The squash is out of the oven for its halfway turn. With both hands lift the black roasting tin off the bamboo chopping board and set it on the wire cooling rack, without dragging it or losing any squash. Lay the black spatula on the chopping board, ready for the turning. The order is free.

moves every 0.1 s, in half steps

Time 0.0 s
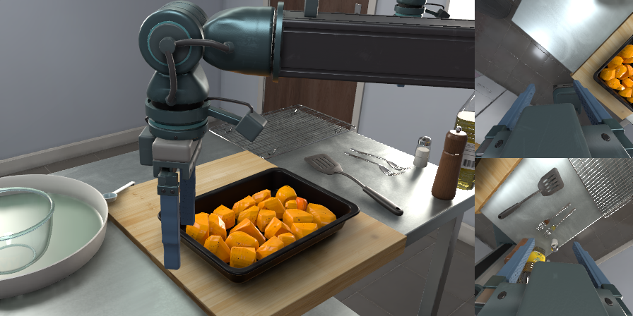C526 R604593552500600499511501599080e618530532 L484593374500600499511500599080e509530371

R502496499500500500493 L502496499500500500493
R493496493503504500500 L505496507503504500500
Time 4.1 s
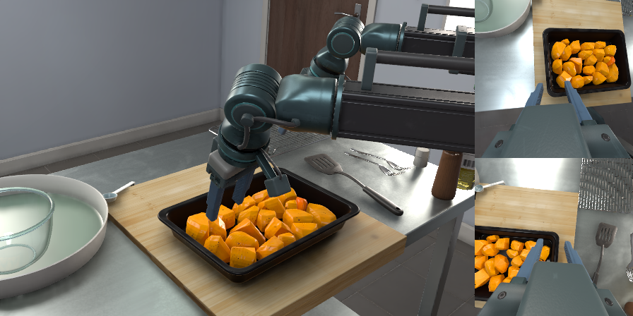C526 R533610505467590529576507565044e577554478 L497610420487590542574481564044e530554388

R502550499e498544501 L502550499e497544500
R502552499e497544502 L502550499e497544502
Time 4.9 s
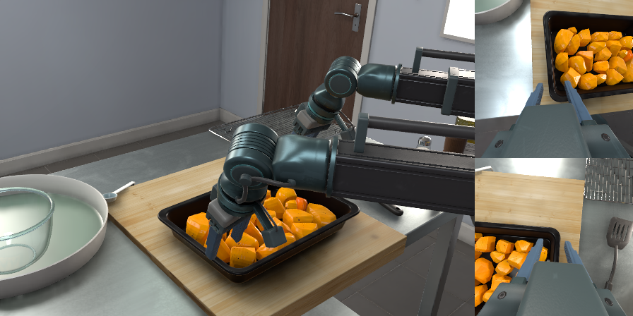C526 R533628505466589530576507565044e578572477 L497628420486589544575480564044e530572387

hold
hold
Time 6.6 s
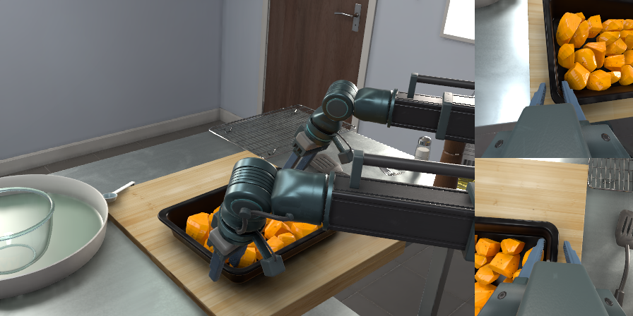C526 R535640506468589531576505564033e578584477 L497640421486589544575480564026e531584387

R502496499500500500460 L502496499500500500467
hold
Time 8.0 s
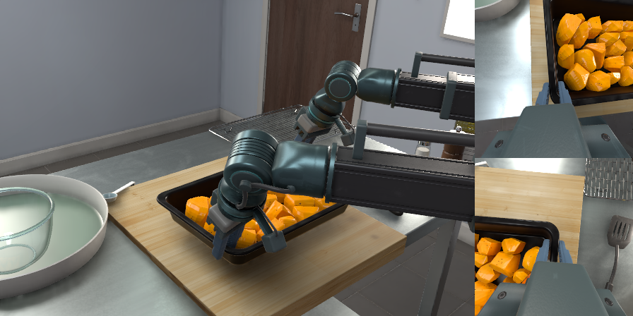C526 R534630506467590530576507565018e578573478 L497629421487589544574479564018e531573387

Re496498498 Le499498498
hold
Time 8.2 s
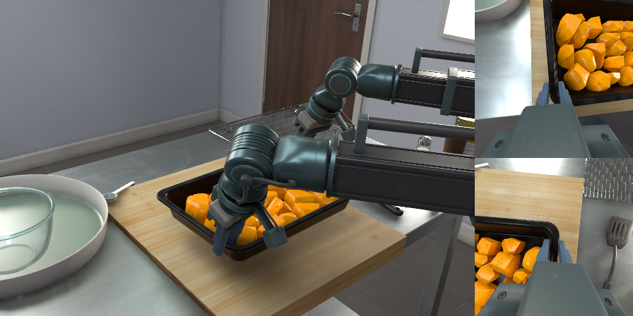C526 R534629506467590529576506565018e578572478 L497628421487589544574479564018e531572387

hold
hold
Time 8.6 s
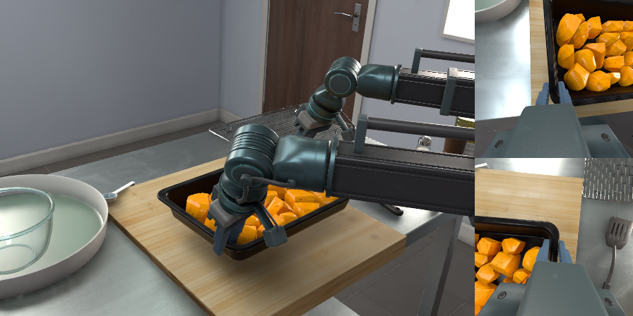C526 R535629507467590529576506565018e578572479 L497628423487589544574479564018e531572388

R507494549 L513494542
R510494566 L517494559
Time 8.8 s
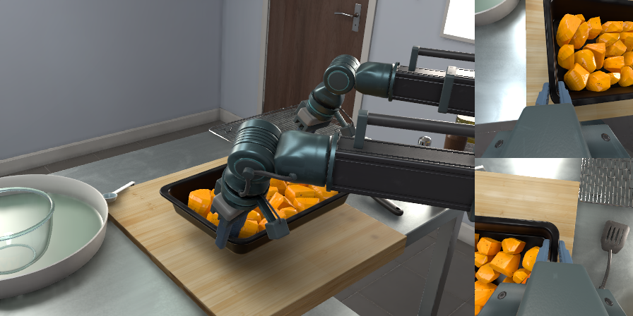C526 R535629513467590529575506566018e578572483 L498628428486589544573479565018e532572392

R513494588503500500500 L522494580501500502500
R516494603504498499500 L525494592500498500500
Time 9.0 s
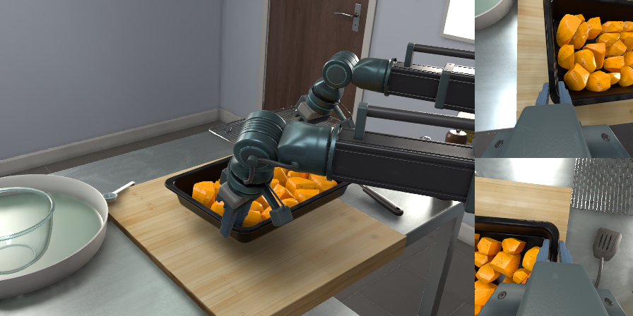C526 R536629523466590528574507567018e579572490 L500628437485589544573479566018e534572399

R516494611504498499500 L525494599500498500500
R515492612 L524494600
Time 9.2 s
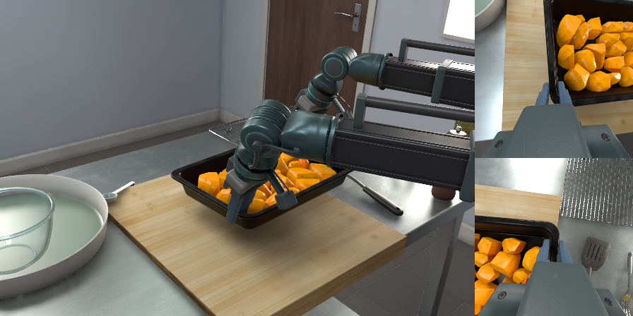C526 R537629534466590528573507568018e579572501 L503628449485589543571479567018e536572409

R515492612504500499500 L525494599501500502500
R515492609504500499500 L527494598501498502500
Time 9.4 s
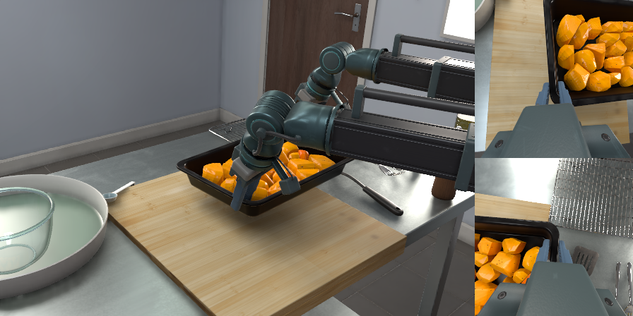C526 R539629546465590527572507569018e580572511 L505628460484589543571480568018e538572419

R515492609504500499500 L525494599
R516492611504500499500 L525494599501500502500
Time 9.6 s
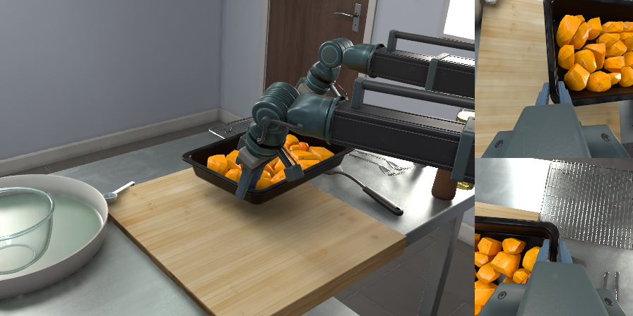C526 R540629558465590527572507570018e580572522 L507628471483589543570480569018e540572428

R515492612504498499500 L525494599500498500500
R513492610 L524494598
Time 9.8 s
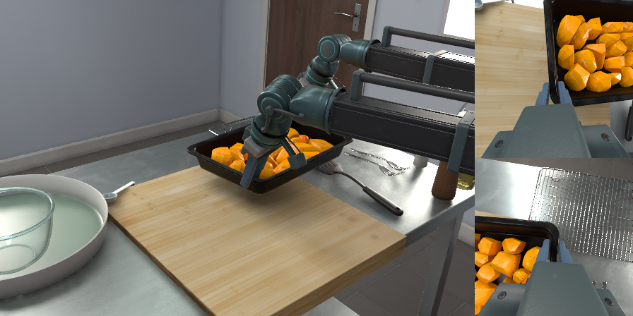C526 R541629569465590526570507571018e581572533 L510629482483589542569480570018e542572439

R515490609504500499500 L524492598501500502500
R516490611507500500500 L525492599501500502500
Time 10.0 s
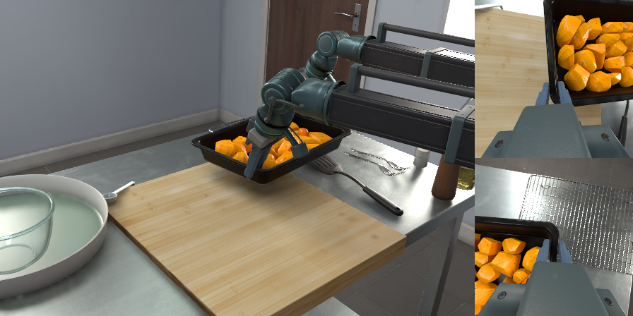C526 R542629578464590526570507571018e581572543 L511629491482589542568480570018e544572449

R516490611506498498500 L525492599500500500500
R515492612504498499500 L525494599500498500500
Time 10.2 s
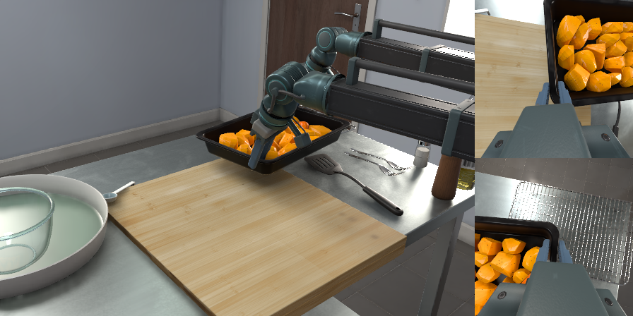C526 R544629593464590525569507572018e582572554 L515629505482589542567480571018e545572459

R513492610 L524494598
R513490610506500501500 L524492598501500502500
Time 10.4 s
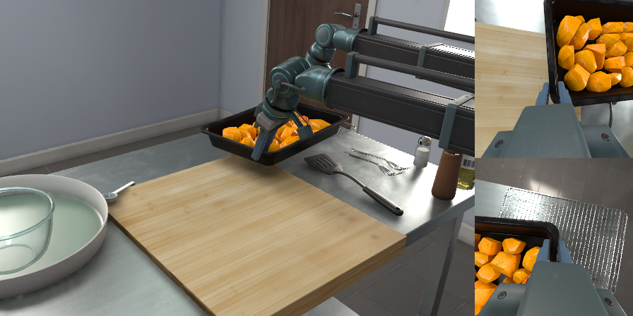C526 R545630604464590525568507573018e582572565 L517629516481589542566480572018e547572469

R513488610506498501500 L524490598501500502500
R515490612 L527492598500498500500
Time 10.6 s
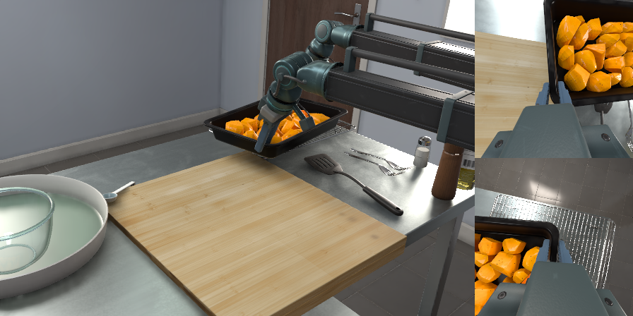C526 R545629613463590524567507574018e583572577 L518629525481589542565480573018e549572480

R515490612504498499500 L527492598
R514490607 L525492595501500502500
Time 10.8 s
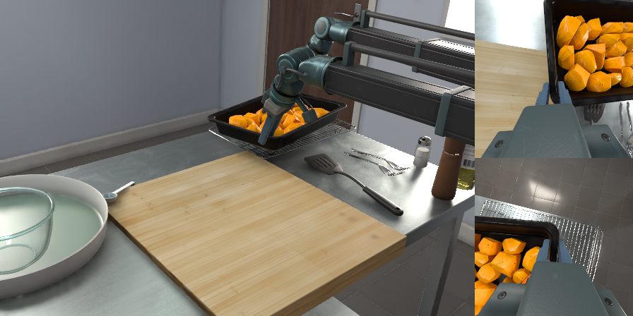C526 R547630627463590523566507575018e583572588 L522629539480589541564480574018e551572490

R512488594506500501500 L520492581501500502500
R511488575507500500500 L517492563
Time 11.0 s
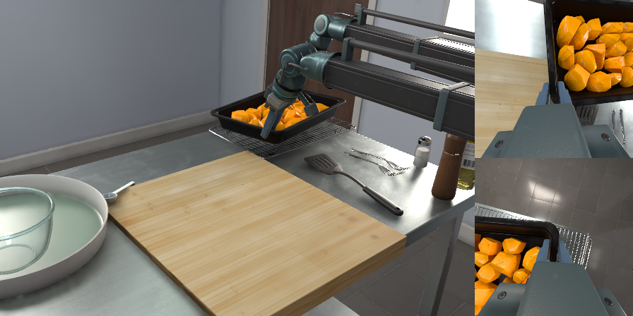C526 R548630635463590523565507576018e584572598 L523629546480589541563480575017e552572500

R508488553 L513490540
R506486533 L510490522500502500500
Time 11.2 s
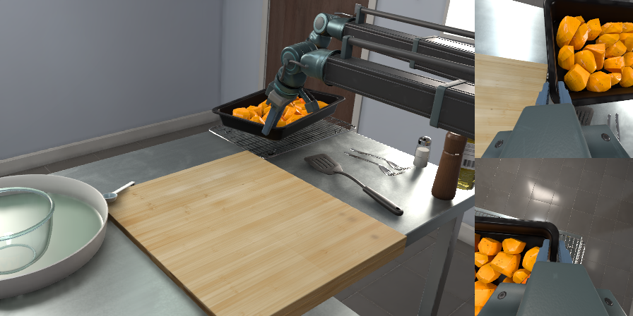C526 R549630641463590524565507576018e584572604 L524629552480589541563480575018e553572505

R504486517 L506490505
hold
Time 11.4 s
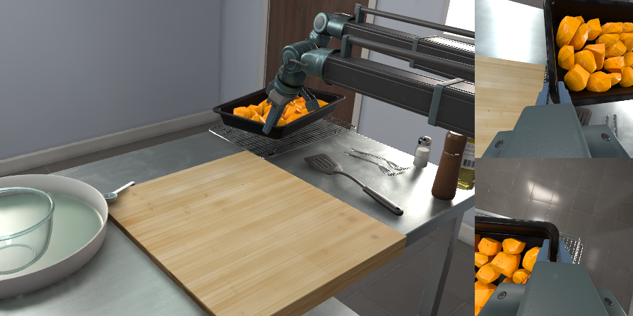C526 R549630642463590524565507576018e584572605 L525629554480589541563480575017e554572507

L503490491501502502500
hold
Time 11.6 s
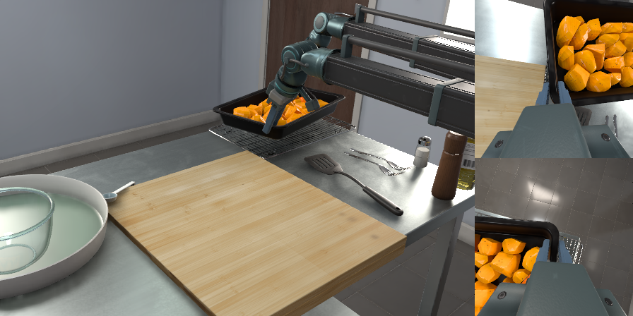C526 R549630642463590524565507576018e584572605 L525629553480589541563479575017e554572507

hold
R502490503 L503494493
R502500503e500516500 L501502492e498516497
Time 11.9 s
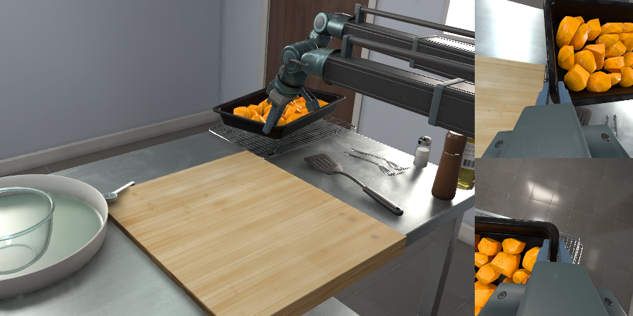C526 R549630642463590524565507576018e584572605 L525629554480589541563479575017e554572507

R501514502e498528501 L501518492e499528498
R501530502e494538502 L503532491e497538500
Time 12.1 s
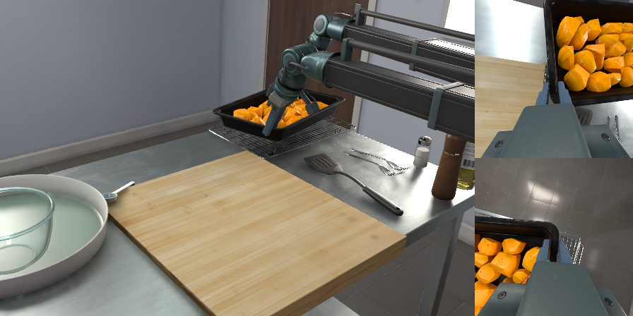C526 R549632643463590524565507576018e584575605 L525631554479589542563479575017e554575507

R501536502e495544503 L503540491e497544500
R501532502e498546501 L503536491e499546498
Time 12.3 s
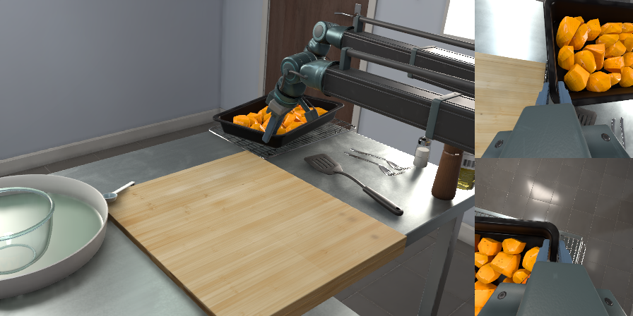C526 R549637643463590524565507576018e584580605 L525636554480589542563479575017e554580507

R501518502e500534500 L501522492e499534496
Re496516501 Le496516501
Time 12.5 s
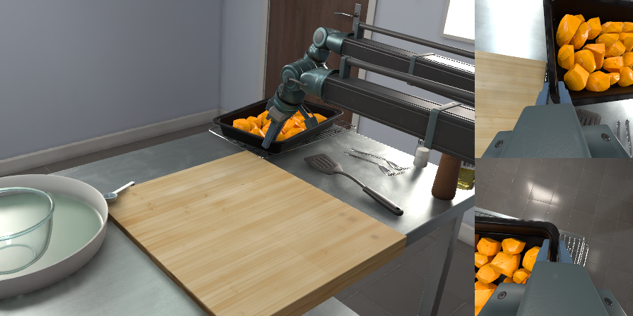C526 R549640642461589525565507576018e585584605 L525639553479588542563479575017e554584507

hold
hold
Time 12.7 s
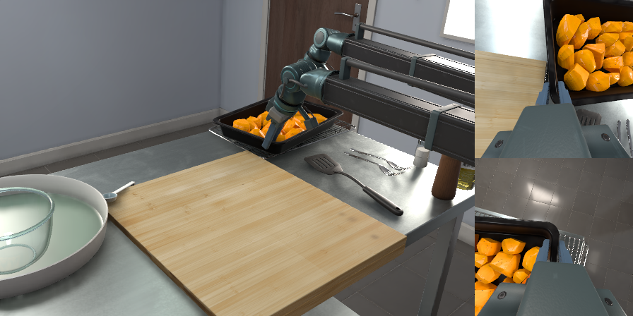C526 R549640642461589525565507576018e585584605 L525640553479588542563479575017e554584507

hold
R502490499500500500500 L502490499500500500500
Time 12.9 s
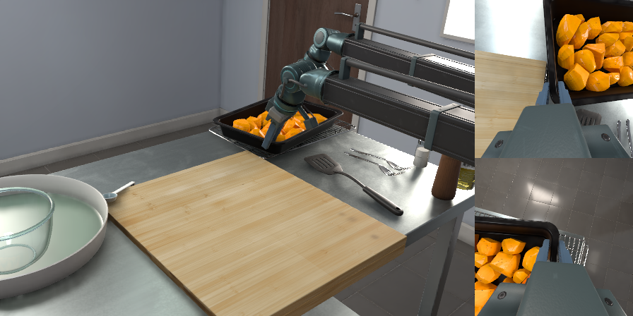C526 R549640642461589525565507576018e585584605 L525640553479588542563479575017e554584507

hold
hold
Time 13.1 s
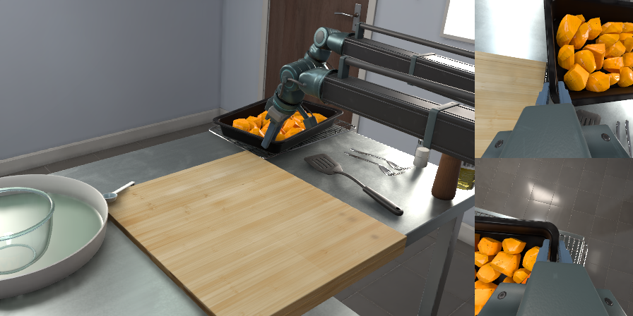C526 R549640643461589524565508576018e585583606 L525639554480588542563479575017e553583507

R501492494
hold
hold
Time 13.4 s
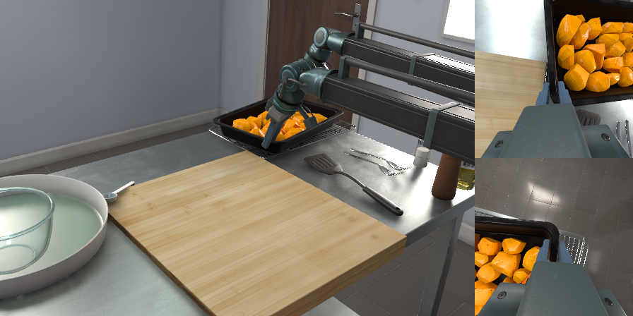C526 R549640643461589524565508576018e585583605 L525639554480588542563479575017e554583507

R503488498500500500500 L502488496500500500500
hold
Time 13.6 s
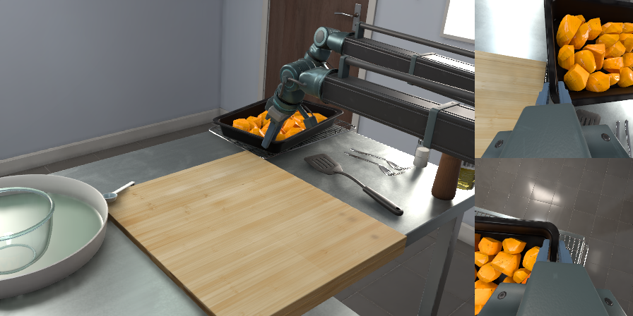C526 R549640643461589524564508576018e585583606 L525639554480588542563479575017e554583507

R503488498
hold
hold
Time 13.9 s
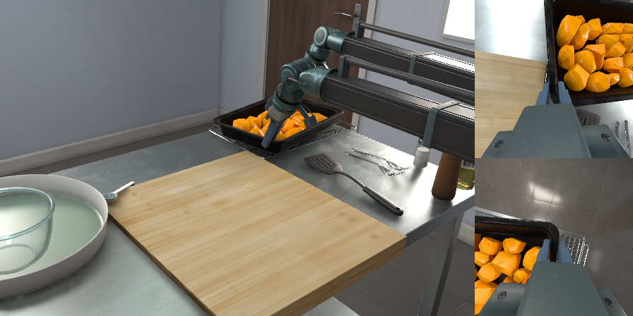C526 R549640643461589523564509576018e585583606 L525639554480588542563479575017e553583507

R502492499503500500528 L503496498500502500529
L504496495498502501500
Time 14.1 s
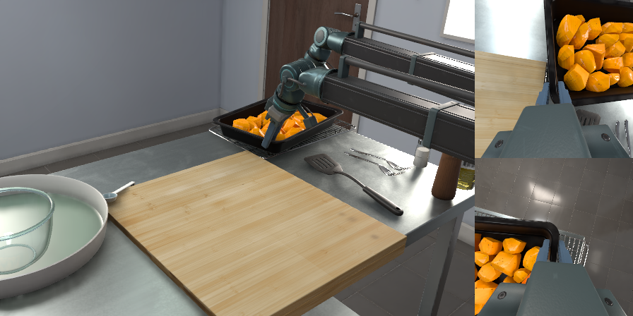C526 R549640643460589523564509576018e585583606 L525639554480588542563479575017e553583507

L503496493
hold
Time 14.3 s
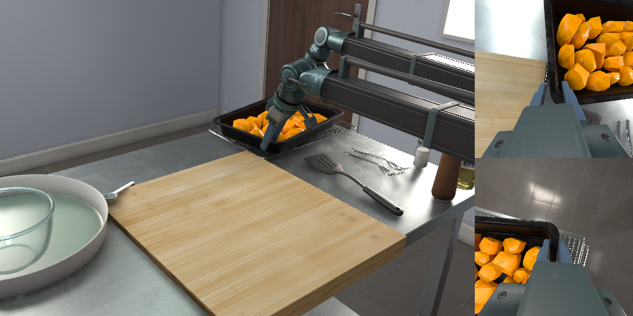C526 R549640643460589523564509576018e586583606 L525639553480589542563480575040e554583507

hold
hold
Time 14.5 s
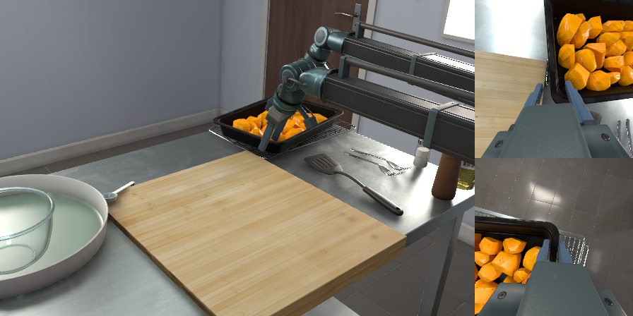C526 R549640643460589523564509576018e586583606 L525639553480589541563480575046e553583507

hold
hold
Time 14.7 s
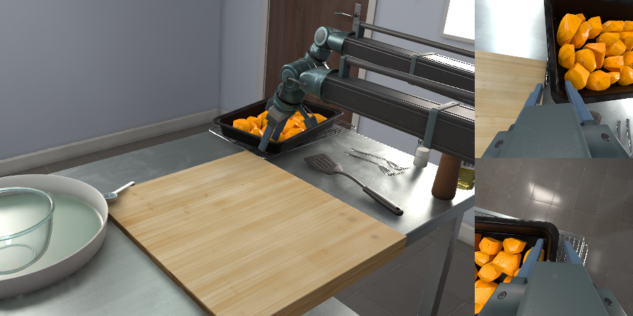C526 R549639643461589524564508576046e585583606 L525639553480589542563480575046e553583507

hold
hold
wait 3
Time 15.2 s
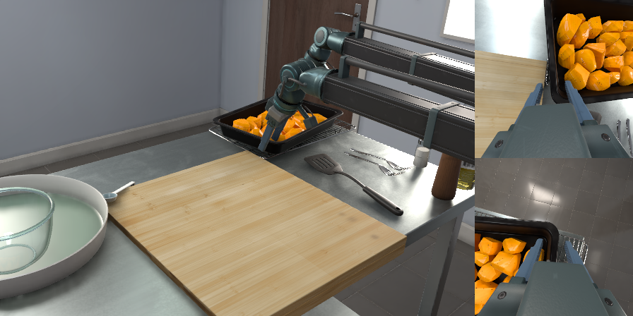C526 R549640643461589524564508576046e585583606 L525639553480589542563480575046e553583507

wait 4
R502492496 L502492499
R502482496e500488500 L502482499e500488503
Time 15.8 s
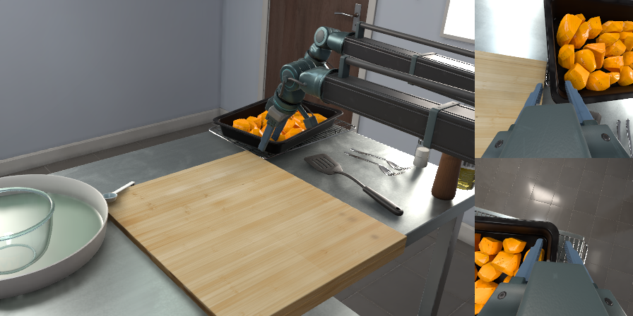C526 R549639643461589524564508576046e585583606 L525639553480589542563480575046e553583507

R502464499e498472501 L502466496e500472503
R502448499e500460500 L502450496e500460500
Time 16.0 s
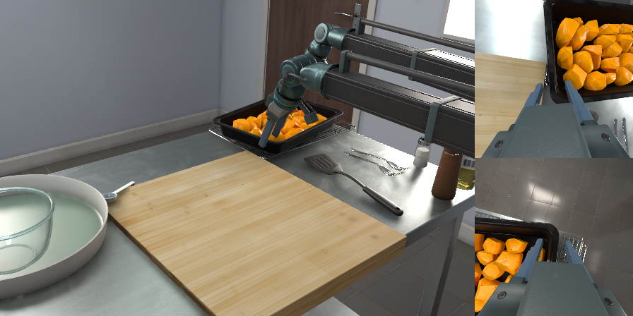C526 R549637643461589524564508576046e585580606 L525636553480589542563480575046e553580507

R503442498e502454499 L502444496e502454499
R503444498e502454499 L502444499e501454502
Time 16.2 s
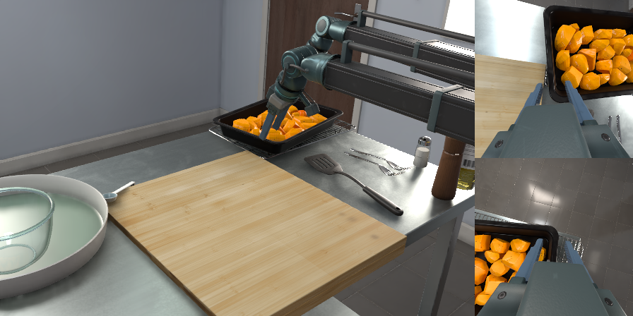C526 R549631643461589524564508576046e586575606 L525631553480588542563479575046e554575506

R502452499e497458502 L502454499e499458506
R500468497e497474502 L502470499e499474506
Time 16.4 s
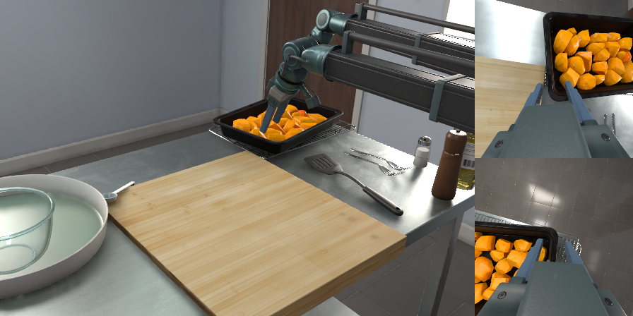C526 R549626643461589524564508576046e586571606 L525626553480589542563480575046e553571507

hold
hold
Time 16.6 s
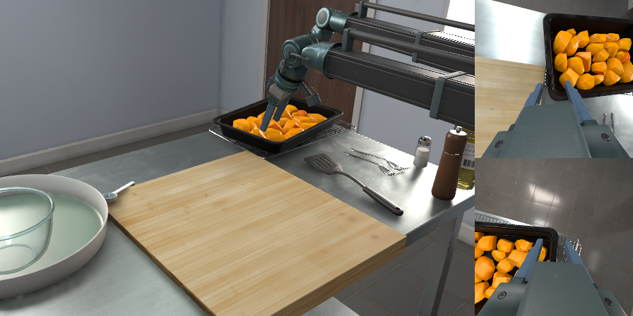C526 R549626643461589524564508576046e585569606 L525625553480589541563480575046e553569507

R502494499
hold
hold
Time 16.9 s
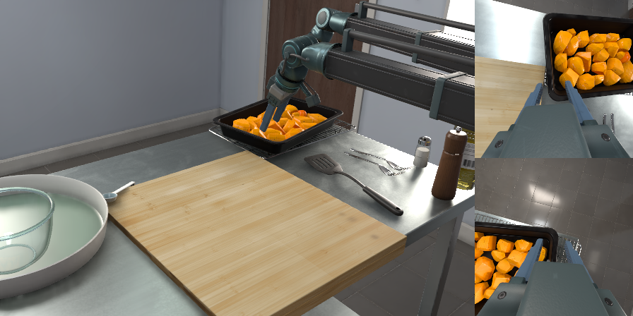C526 R549626643461589524564508576046e585569606 L525626553480589542563480575046e553569507

R496488488506500501500 L515496487497504500500
R490482475511500505500 L533500477494506499503
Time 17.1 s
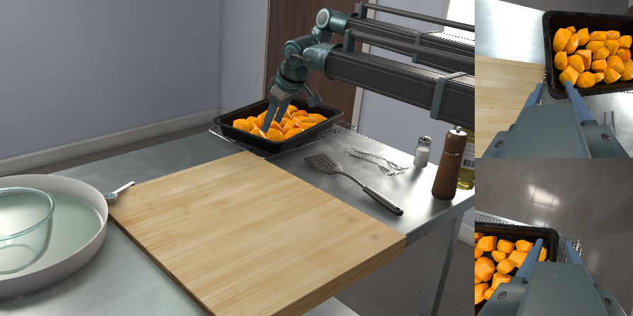C526 R548625641460588526564507576046e585569604 L527626552481589541565480574046e554569506

R485472457517500510500 L557504460489508498500
R485464447522502514500 L574508446483512497500
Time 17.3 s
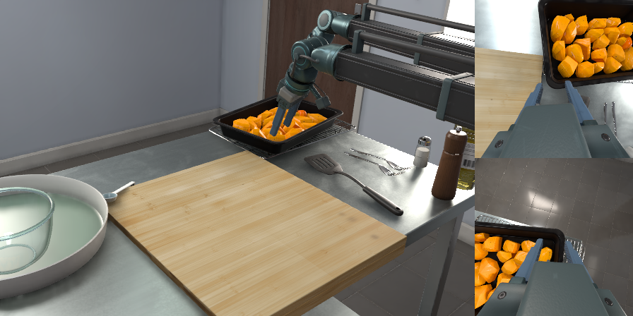C526 R547624638457585530564505577046e586569597 L531627549482591538566482573046e558569504

R493458441528502515500 L587510437481516497500
R503452442529504517500 L593510430481516497504
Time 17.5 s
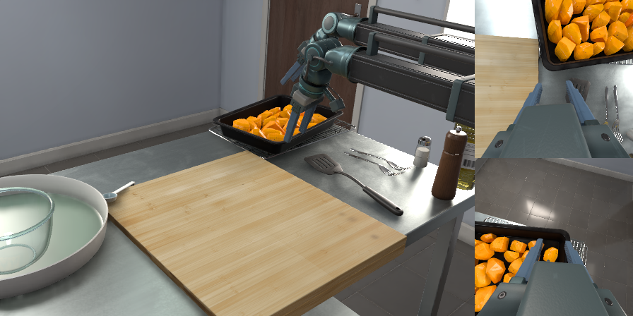C526 R546619630452578541565500576046e588569587 L543629541486594531571487569050e565569501

R520448445529506517500 L596508428479516495500
R534446452529506517500 L596508428481516494500
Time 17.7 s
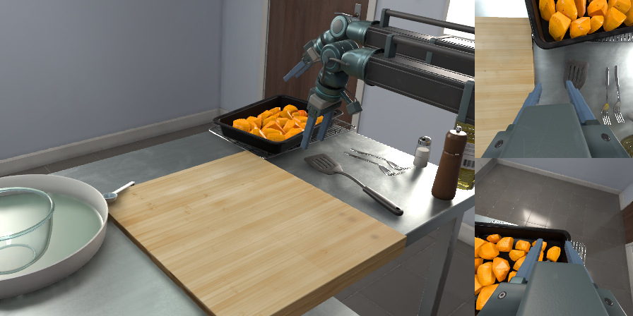C526 R548614625449570550567496574046e592569575 L553630533489596525575491566050e573569497

R543444453529508517500 L594508429481518494500
R547442452529508517500 L595506426479518495500
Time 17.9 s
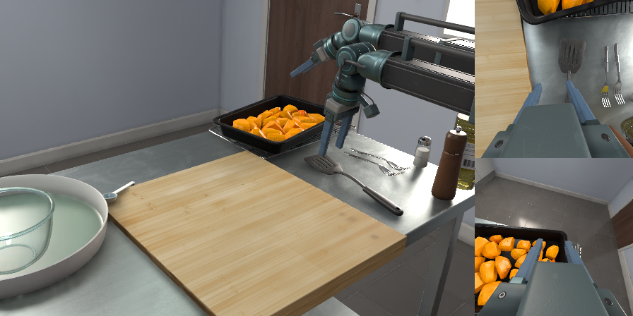C526 R553608620447561558570492571046e598570565 L563631525493598519579494561050e580570493

R547438445529506517500 L591504424479518495500
R544436440526506516500 L591502424479518495503
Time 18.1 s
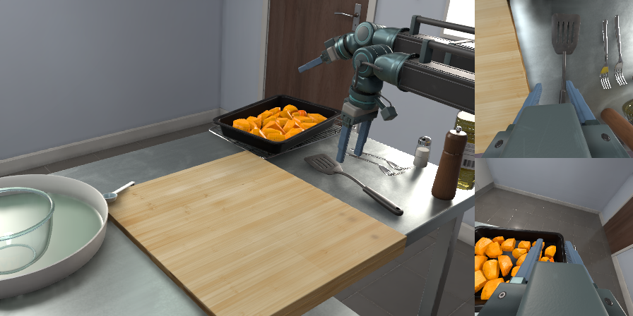C526 R558602614445552565572489569046e604570555 L573632517495599512583497556050e587570489

R537438438526506516500 L585500429481516494500
R529444441524504513500 L573498437482514495500
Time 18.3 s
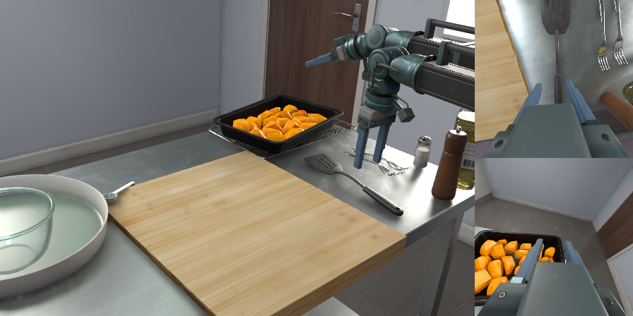C526 R562596608444542571574487566046e609569545 L582632510498600505586499551050e594569485

R520458455517502510500 L553498453488510496500
R513470469510500508500 L534498469492508496500
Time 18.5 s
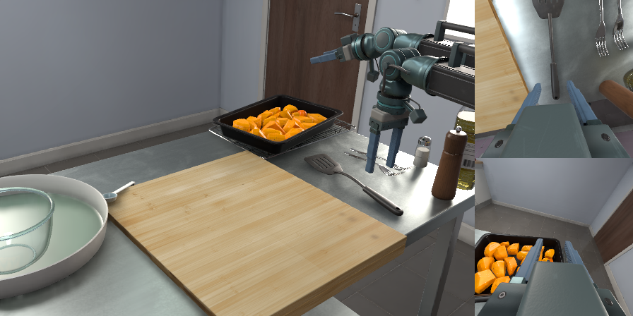C526 R563593604443537573575486565046e612569538 L587632506499600502588500548053e599569483

R506482484505500504500 L516498484496504498500
hold
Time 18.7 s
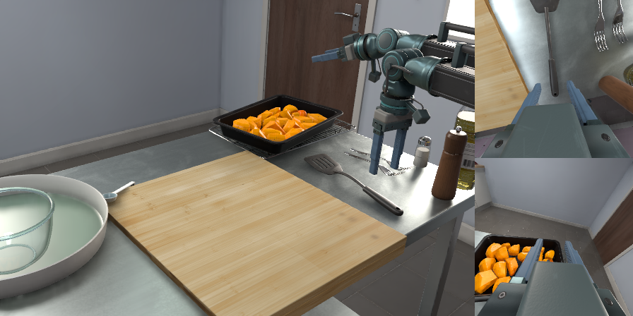C526 R564592602442535574575486565046e613569536 L588632505500600500588500547053e600569482

hold
hold
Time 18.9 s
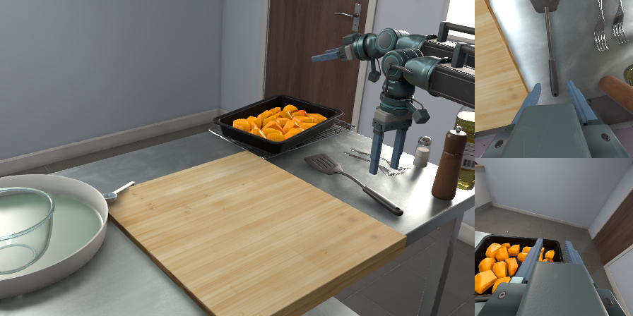C526 R564592602442535574575486565046e613569536 L588632505500600500588500547053e600569482

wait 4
R504494495
hold
